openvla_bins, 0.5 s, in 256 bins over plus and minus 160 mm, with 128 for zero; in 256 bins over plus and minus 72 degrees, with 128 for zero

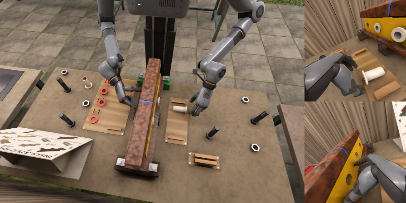R -73 -8 798, 86 35 37, -18 89 -41, 66, tips 17 -10 123, 28 100 125, 6 44 75, -13 40 67. L 216 28 834, -27 46 85, 16 -85 51, 60, tips 16 -8 124, 27 -84 125, 6 -85 125, -13 -40 67. Base. Camera 795, 0 -51 -86

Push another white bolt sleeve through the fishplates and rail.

128 128 128 128 128 128 136 128 128 128 128 128 128 128 128 128 128 128 128 97 134 144 127 130 132 122 128 125 128 128 134 128 128 135 128 128 128 128 128 128 128
